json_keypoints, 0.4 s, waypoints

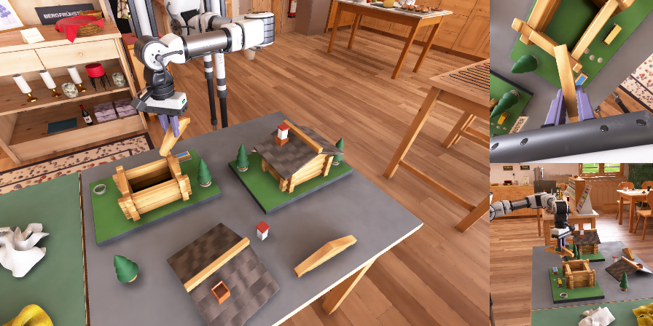R 690 -153 965, -1 0 -100, -53 -85 0, 18. Base. Camera 1313 -154 1372, -69 26 -67, 35 94 0
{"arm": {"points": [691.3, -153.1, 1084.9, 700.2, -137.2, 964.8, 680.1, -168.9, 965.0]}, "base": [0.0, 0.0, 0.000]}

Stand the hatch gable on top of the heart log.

{"arm": {"points": [718.1, -233.7, 1078.0, 727.3, -228.6, 958.1, 709.0, -236.7, 958.0]}, "base": [0.1, 0.1, 0.000]}
